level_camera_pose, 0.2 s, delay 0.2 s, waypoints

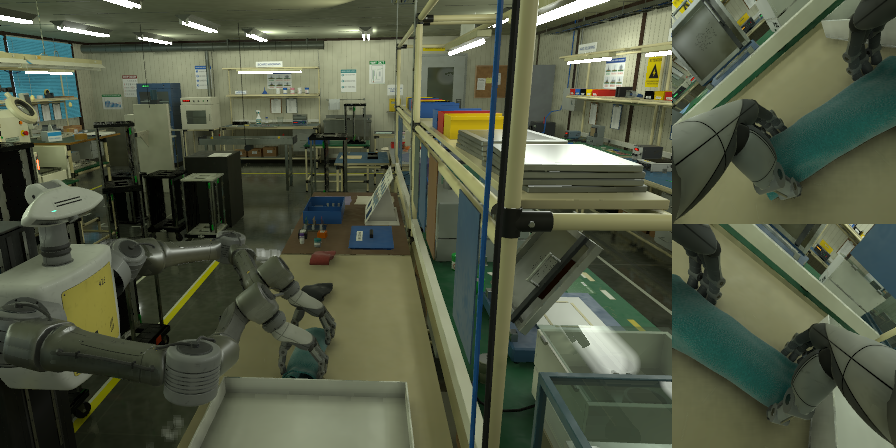R -100 735 1192, 0 100 0, 100 0 -9, 81, tips 11 3 133, 25 100 135, 7 100 135, -11 102 132. L -82 736 1366, -1 100 1, -99 -1 10, 81, tips 11 -3 134, 25 -100 136, 6 -101 136, -11 -101 131. Base. Camera 1560, 0 27 96, 100 1 0
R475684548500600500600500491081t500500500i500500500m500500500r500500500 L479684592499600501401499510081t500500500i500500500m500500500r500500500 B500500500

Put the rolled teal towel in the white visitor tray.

R475685548500600500600500492062t502511501i500489500m500489500r500489500 L479686592500600500400500509064t502490500i500508499m500511500r500511500
